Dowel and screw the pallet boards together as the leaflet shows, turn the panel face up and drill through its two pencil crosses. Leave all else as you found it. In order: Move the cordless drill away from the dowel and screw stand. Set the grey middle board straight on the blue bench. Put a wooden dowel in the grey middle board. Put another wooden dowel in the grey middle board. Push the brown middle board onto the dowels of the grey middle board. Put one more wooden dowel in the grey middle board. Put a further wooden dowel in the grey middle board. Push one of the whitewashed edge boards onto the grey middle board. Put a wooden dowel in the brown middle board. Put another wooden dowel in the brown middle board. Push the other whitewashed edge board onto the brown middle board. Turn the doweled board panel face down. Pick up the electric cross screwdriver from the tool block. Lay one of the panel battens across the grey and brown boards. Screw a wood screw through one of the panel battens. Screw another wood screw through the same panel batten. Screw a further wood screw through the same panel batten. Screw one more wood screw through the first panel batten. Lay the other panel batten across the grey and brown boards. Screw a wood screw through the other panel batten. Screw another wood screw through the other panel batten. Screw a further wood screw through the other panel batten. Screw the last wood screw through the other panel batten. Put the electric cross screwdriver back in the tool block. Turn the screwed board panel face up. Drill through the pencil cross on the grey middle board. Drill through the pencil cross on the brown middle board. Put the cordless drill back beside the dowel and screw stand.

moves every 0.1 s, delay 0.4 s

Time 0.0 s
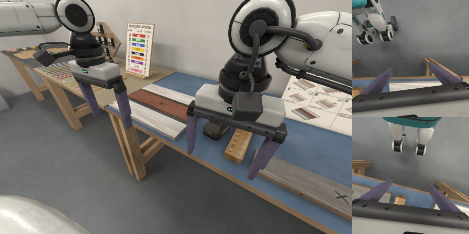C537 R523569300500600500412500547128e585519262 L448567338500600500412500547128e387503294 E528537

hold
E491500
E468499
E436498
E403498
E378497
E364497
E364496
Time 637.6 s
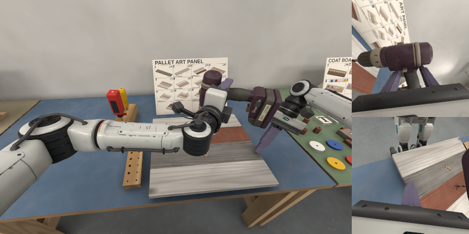C540 R580616336459587471415476548000e609550281 L543559359550505586502400505059e434554300 E500540

L500501500
L499501500
L499502501
L499503501
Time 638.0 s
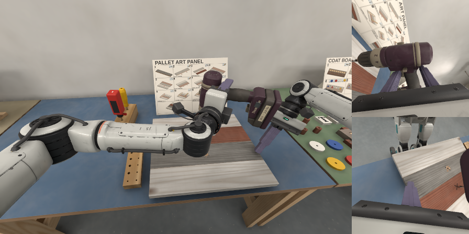C540 R580616336459587471415476548000e609551281 L543559359550505586502400504059e434554300 E500540

hold
L499503501
hold
L499504501
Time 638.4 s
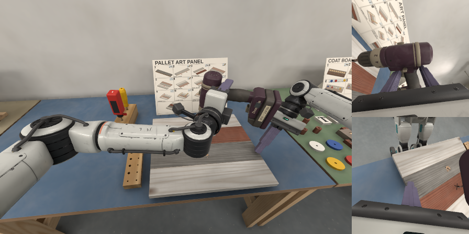C540 R580616336459587471415476548000e609551281 L543559359550504587502400504059e434555300 E500540

hold
L499504501
L499505501
hold
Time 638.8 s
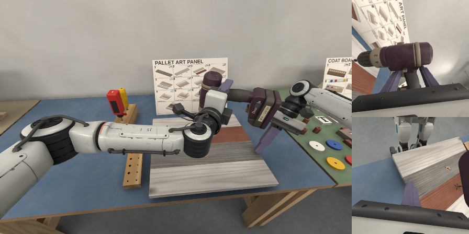C540 R580616337459587471415476548000e609551281 L543559359550504587502400504059e434555300 E500540

hold
L499505501
hold
L498506502
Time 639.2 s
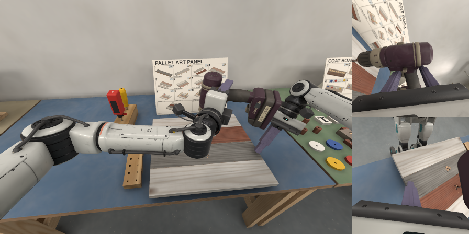C540 R580616337459587471415476548000e609551281 L543559359550504587502400503059e435555300 E500540

hold
L498506502
hold
L499507502
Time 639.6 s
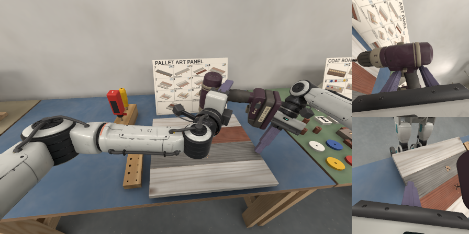C540 R580616337459587471415476548000e609551281 L544559359550504587502400503059e435555300 E500540

hold
hold
L498507502
L498507502
